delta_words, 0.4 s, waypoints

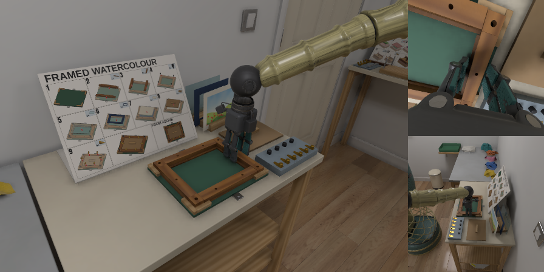R 129 482 704, 1 100 1, 78 -1 63, 42. Camera 1316, 3 52 85, 100 -5 0

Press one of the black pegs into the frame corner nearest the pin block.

R right 9 up 34 away 1 tipaway 0 close 6
